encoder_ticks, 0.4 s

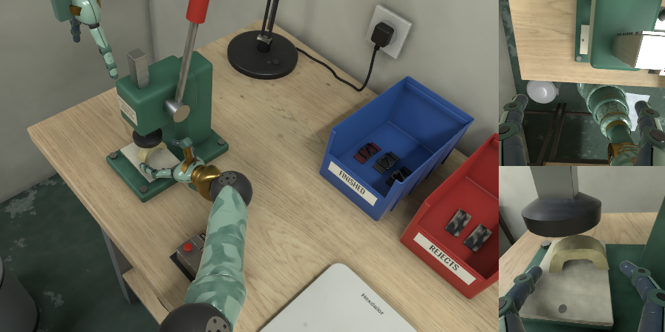R joints 58 5 -65 54 124 -53 4, 442 153 45, -12 95 -28, 99 12 0, 63, tips 0 -38 96, 0 36 97. L joints 127 54 -105 102 111 -98 137, 386 210 255, 0 0 -100, 0 -100 0, 83, tips 0 50 96, 0 -49 97. Torso joints 377. Camera 176 -289 664, 47 41 -78, 73 -67 9
2707,2103,1308,2661,3458,1440,2089,63,0,-38,96,0,36,97,3496,2661,855,3205,3311,933,3605,83,0,50,96,0,-49,97,377

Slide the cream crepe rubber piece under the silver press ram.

2708,2071,1307,2634,3450,1449,2086,60,0,-37,96,0,36,96,3496,2660,855,3205,3311,933,3605,83,0,50,96,0,-49,97,377
